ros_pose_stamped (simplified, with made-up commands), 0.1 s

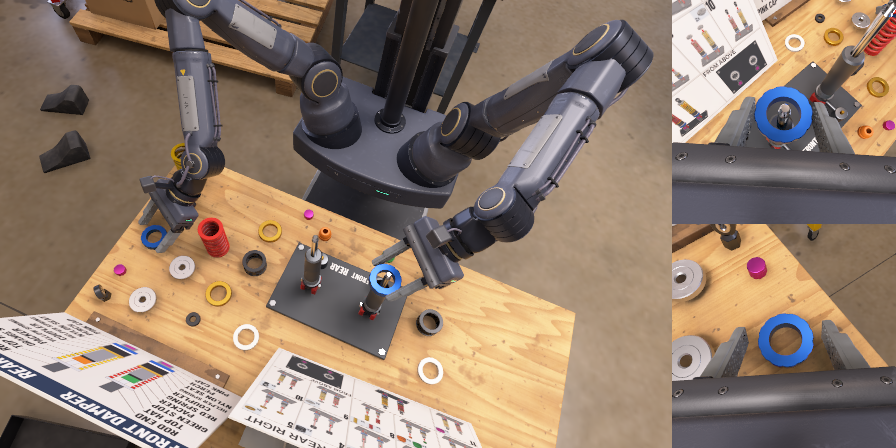R 555 -375 25, 62 -36 -69, -50 -87 0, 75. L 513 139 225, 48 -53 -69, -74 -67 0, 57. Base. Camera 799 99 916, -45 -11 -89, -39 92 8
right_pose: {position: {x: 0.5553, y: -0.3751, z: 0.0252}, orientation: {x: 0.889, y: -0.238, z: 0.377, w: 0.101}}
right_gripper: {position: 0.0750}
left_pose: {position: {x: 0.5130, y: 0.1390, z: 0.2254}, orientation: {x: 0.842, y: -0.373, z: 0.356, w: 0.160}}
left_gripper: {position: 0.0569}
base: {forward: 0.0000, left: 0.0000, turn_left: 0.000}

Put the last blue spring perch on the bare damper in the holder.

right_pose: {position: {x: 0.5548, y: -0.3758, z: 0.0174}, orientation: {x: 0.889, y: -0.239, z: 0.378, w: 0.101}}
right_gripper: {position: 0.0450}
left_pose: {position: {x: 0.5122, y: 0.1398, z: 0.1912}, orientation: {x: 0.842, y: -0.372, z: 0.356, w: 0.159}}
left_gripper: {position: 0.0450}
base: {forward: 0.0000, left: 0.0001, turn_left: 0.000}
